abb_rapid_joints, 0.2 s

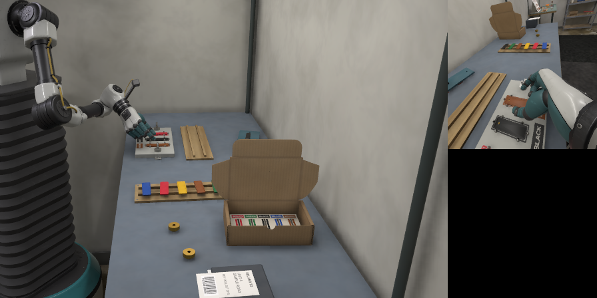R joints -30 28 117 -29 -105 167, 212 -508 59, 41 -58 -71, -80 -60 2, 30, tips 14 15 125, 15 76 125, 7 44 72, -10 39 63, -21 39 57. Torso joints 421. Base. Camera -1078 -1493 652, 82 43 -37, 48 -88 3
MoveAbsJ [-29.6,28.2,116.5,-28.7,-104.9,166.6], vmax, fine, tool0;
g_MoveTo 29.8;
Set_thumb [14.4,15.1,124.9];
Set_index [15.4,76.2,125.5];
Set_middle [6.5,43.6,72.4];
Set_ring [-9.5,39.1,62.8];
Set_little [-20.9,38.5,56.9];
Set_torso [421.1];
Set_base [0.0,0.0,0.0];

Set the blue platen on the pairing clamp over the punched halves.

MoveAbsJ [-30.4,31.3,120.9,-26.2,-109.1,166.6], vmax, fine, tool0;
g_MoveTo 33.6;
Set_thumb [15.0,14.1,124.9];
Set_index [15.4,80.7,125.5];
Set_middle [6.5,43.6,73.7];
Set_ring [-9.6,39.3,64.3];
Set_little [-20.7,38.8,58.7];
